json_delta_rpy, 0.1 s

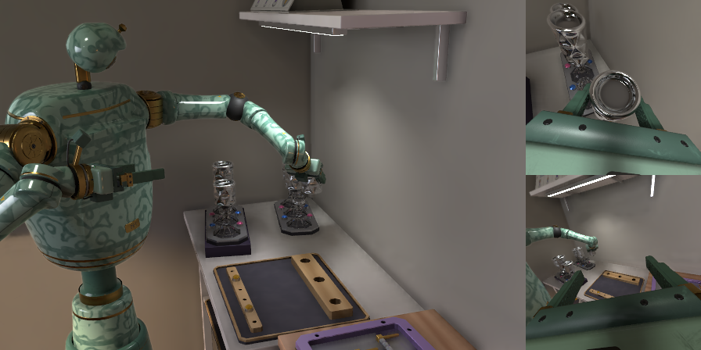R 393 -239 459, 39 92 -9, 92 -38 12, 110. L 459 557 213, -1 77 -64, 100 1 -1, 71. Base. Camera 1095 -1107 784, -42 86 -30, 90 43 -3

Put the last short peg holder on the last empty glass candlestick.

{"left": {"position": {"x": -0.1, "y": -0.4, "z": -1.1}, "grip": 0.56}}
